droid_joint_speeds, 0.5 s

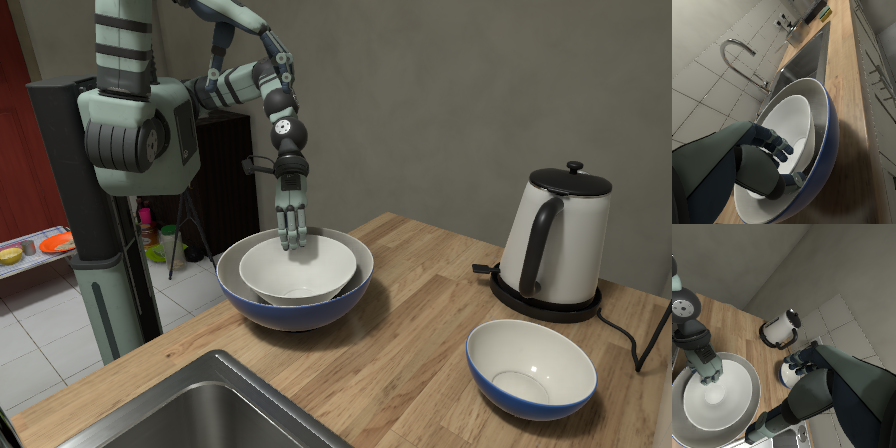R joints 170 -10 -83 102 -82 -41 -1, 328 -399 371, 0 0 -100, 100 0 0, 81, tips 13 -10 103, 18 89 104, 3 90 105, -11 90 102. L joints 108 -21 79 72 32 -10 -73, 364 -319 93, 3 -16 -99, -1 99 -16, 25, tips 12 -19 104, 18 -57 105, 4 -56 105, -11 -56 102. Torso joints 732. Camera 398 -987 443, 7 90 -43, 100 -8 0

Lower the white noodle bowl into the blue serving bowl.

[-0.06, 0.05, 0.08, 0.07, 0.20, 0.13, -0.14, 0.19, 0.000, 0.024, 0.001, 0.000, -0.025, 0.001, 0.000, -0.024, 0.000, 0.000, -0.025, 0.000, 0.26, 0.30, 0.28, 0.40, 0.31, 0.10, 0.37, 0.42, 0.001, 0.019, 0.002, 0.000, -0.017, 0.000, 0.000, -0.018, 0.000, 0.000, -0.019, 0.000, -0.002]
